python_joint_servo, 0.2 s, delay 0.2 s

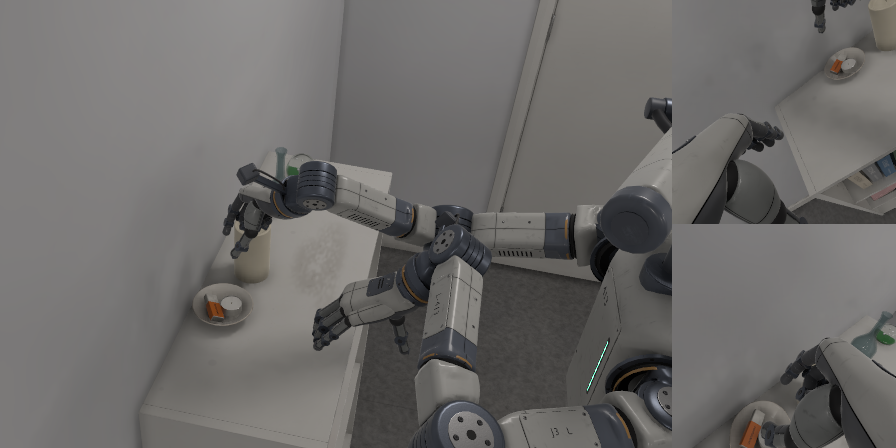R joints 70 8 -33 61 4 -91 87, 672 -154 169, 40 23 -89, 50 -87 0, 28, tips 15 17 124, 16 76 126, 7 43 74, -10 40 66, -22 39 60. L joints 99 32 -78 119 68 -98 84, 420 39 193, 0 0 -100, -100 0 0, 96, tips 15 12 123, 21 -106 124, 4 -106 125, -13 -107 122, -28 -104 102. Torso joints 744. Camera 381 816 987, 10 -79 -61, -98 -19 8
right.servo_j([1.223, 0.142, -0.581, 1.061, 0.066, -1.584, 1.522])
right.gripper.move(0.028)
right.move_thumb(0.015, 0.017, 0.124)
right.move_index(0.016, 0.076, 0.126)
right.move_middle(0.007, 0.043, 0.074)
right.move_ring(-0.010, 0.040, 0.066)
right.move_little(-0.022, 0.039, 0.060)
left.servo_j([1.734, 0.550, -1.369, 2.085, 1.184, -1.713, 1.466])
left.gripper.move(0.096)
left.move_thumb(0.015, 0.012, 0.123)
left.move_index(0.021, -0.106, 0.124)
left.move_middle(0.004, -0.106, 0.125)
left.move_ring(-0.013, -0.107, 0.122)
left.move_little(-0.028, -0.104, 0.102)
torso.move(0.744)

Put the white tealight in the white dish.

finish()
